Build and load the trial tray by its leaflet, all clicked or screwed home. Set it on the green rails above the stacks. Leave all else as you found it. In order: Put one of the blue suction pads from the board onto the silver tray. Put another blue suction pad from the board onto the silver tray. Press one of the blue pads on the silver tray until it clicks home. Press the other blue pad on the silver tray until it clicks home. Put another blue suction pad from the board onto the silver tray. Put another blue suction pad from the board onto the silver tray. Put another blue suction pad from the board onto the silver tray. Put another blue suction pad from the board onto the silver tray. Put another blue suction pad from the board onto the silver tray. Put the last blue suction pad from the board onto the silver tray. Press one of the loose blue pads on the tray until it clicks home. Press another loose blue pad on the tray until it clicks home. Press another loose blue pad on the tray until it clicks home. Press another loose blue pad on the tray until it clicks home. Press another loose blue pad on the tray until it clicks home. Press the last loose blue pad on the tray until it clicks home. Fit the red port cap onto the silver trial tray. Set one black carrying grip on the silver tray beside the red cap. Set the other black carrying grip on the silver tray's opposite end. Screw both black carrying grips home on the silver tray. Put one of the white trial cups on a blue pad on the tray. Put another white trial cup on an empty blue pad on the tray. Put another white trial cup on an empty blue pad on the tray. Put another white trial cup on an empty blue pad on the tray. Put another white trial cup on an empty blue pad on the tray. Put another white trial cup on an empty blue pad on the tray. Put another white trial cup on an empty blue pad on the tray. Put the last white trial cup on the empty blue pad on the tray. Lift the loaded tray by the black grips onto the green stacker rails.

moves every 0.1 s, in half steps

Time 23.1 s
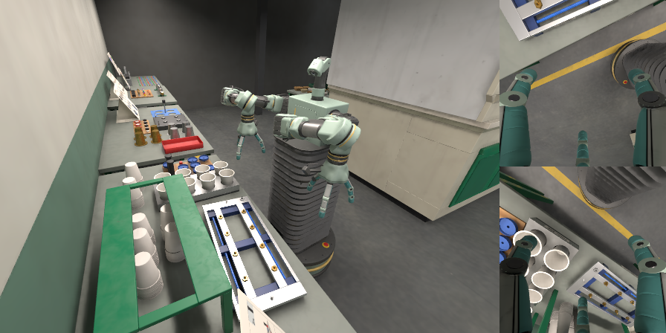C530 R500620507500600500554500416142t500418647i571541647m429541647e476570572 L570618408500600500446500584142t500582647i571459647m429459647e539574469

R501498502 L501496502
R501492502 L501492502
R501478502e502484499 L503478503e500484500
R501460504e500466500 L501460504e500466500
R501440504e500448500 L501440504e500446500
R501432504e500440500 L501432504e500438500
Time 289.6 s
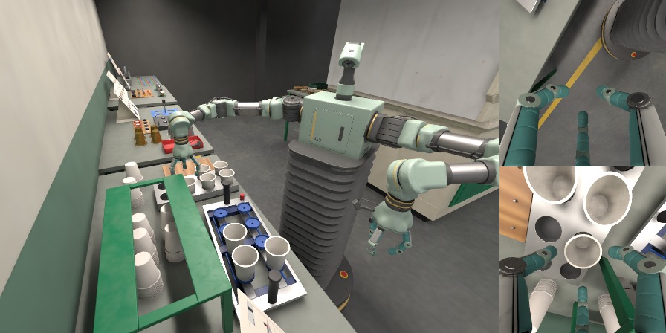C530 R429639481500600500533500406087t500449646i544526646m455526646e465579542 L598628368500600500495500600048t500532646i527484647m472484647e668556367

hold
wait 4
R503498500
hold
R503496497
hold
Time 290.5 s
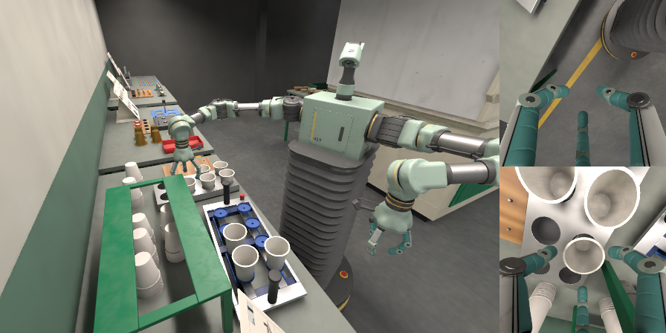C530 R430642481500600500533500406087t500449646i544526646m455526646e465581542 L598628368500600500495500600048t500532646i527484647m472484647e668556367

hold
hold
hold
R503524503
R504548505501502502500
R504566505
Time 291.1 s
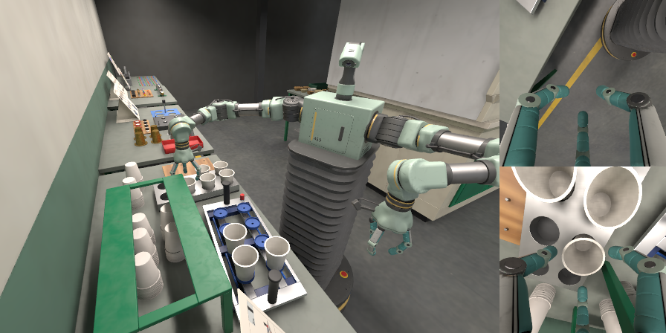C530 R430645481500600500533500406087t500449646i544526646m455526646e465582542 L598628368500600500495500600048t500532646i527484647m472484647e668556367

R503564503t500505500i496497500m504498500
R501548502500500500500t500512500i489493500m511494500
R503532500t500512500i489493500
R503516500t500512500i490494500m511494500
Rt500501500i499500500m501500500
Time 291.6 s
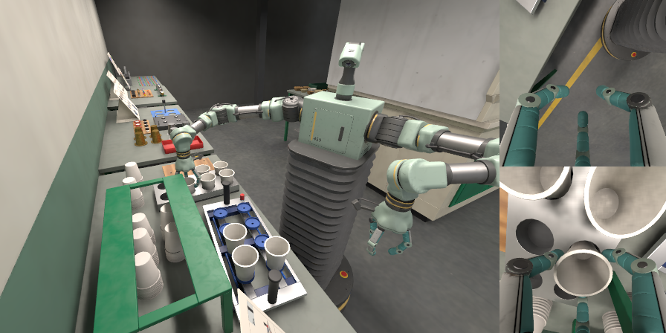C530 R430655481500600500533500406064t500461646i534520646m464520646e465586541 L598628368500600500495500600048t500532646i527484647m472484647e668556367

Rt500500499i499500500m502499500
Rt500499500
Rt500503500i497498500m504498500
hold
Rt500502500
Ri497499500
R501490502
R501474502
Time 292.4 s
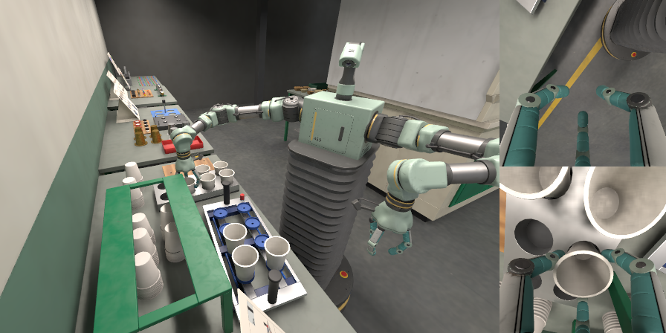C530 R430655481500600500533500406062t500462646i534520647m465520647e465587541 L598628368500600500495500600048t500532646i527484647m472484647e668556367

R503448500
R504418499500498500500
R522398492500496500500
R551390480500490500500
R580396466500488500500
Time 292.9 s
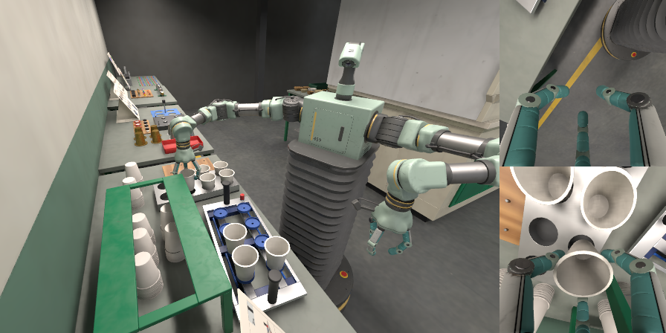C530 R432640480500600500535500406062t500462646i534520647m466520647e465580543 L598628368500600500495500600048t500532646i527484647m472484647e668556367

R600404452500486500500
R610414445500486500500
R615420438500486500500
R617428434500484500500
R617436429502484499500
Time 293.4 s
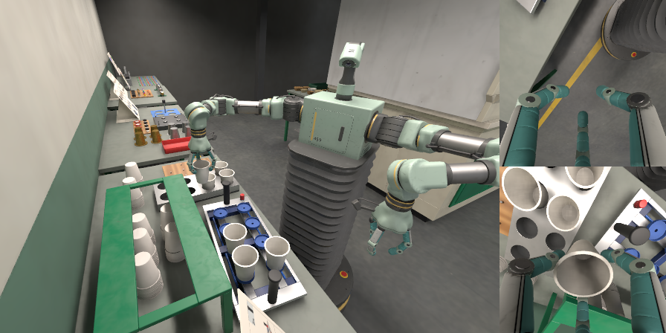C530 R453623469499600500544501410062t500462646i534520647m466520647e464575538 L598628368500600500495500600048t500532646i527484647m472484647e668556367

R618446423502484499500
R618460417500486497500
R619474412499486498500
R617488406499486498500
R613498401500484500500
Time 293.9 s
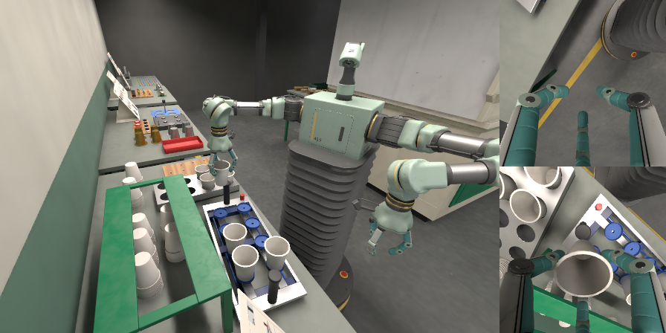C530 R476616452499600500553501415062t500462646i534520647m466520647e462572519 L598628368500600500495500600048t500532646i527484647m472484647e668556367

R608508398500484500500
R604512393500484500500
R600516391499486498500
R596516387499486498500
R592516385499486498500
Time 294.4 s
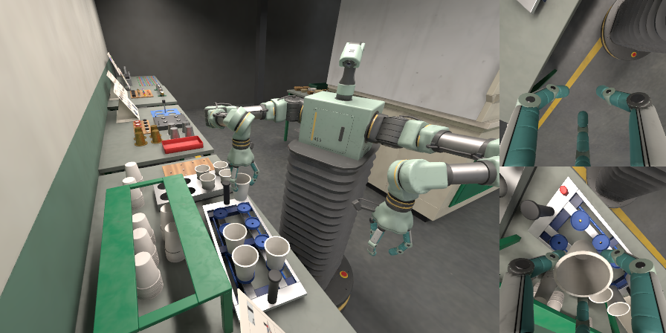C530 R497618430500600501561501421062t500462646i534520647m466520647e468574492 L598628368500600500495500600048t500532646i527484647m472484647e668556367

R587516381499484498500
R583516379498486501500
R575516383497486500500
R565514393498488501500
R546510420497490500500
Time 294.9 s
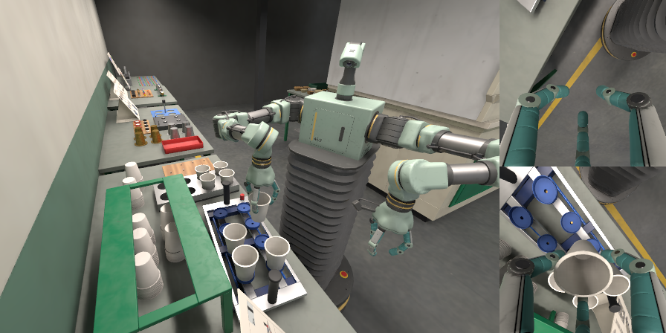C530 R512622408500600501568501427062t500462646i534520647m466520647e481575467 L598628368500600500495500600048t500532646i527484647m472484647e668556367

R526504453
hold
hold
hold
hold
